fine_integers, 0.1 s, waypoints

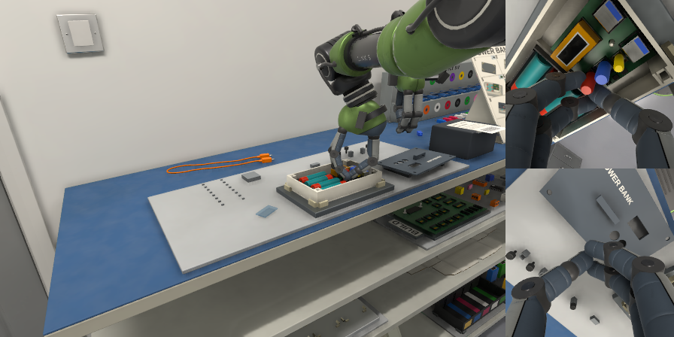R 395 -98 105, 0 0 -100, -87 49 0, 0, tips 0 -6 145, 12 4 146, -12 3 146. L 345 129 53, 7 21 -97, -76 -62 -19, 0, tips 0 7 144, 12 -12 146, -12 1 143. Base. Camera -104 566 308, 84 -41 -36, -46 -89 -7
39456,-9789,10473,15935,-27061,-34,0,0,-552,14509,1152,385,14635,-1151,345,14619,34540,12887,5264,-26453,12320,423,0,0,710,14394,1151,-1196,14607,-1152,126,14319,0,0,0

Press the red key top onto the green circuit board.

39357,-9808,10466,16227,-26880,-39,0,0,-253,14420,1152,182,14514,-1151,106,14529,34544,12900,5000,-26458,12343,494,17,0,-886,13615,1151,903,13608,-1151,861,13922,-28,52,-2
